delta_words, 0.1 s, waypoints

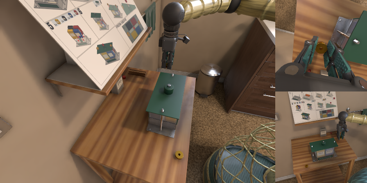R 128 415 604, -1 100 -1, -35 -2 -94, 27. Camera 581, -5 71 70, 100 7 0

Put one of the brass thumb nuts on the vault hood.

R right 7 up 30 near 47 ccw 21 close 4
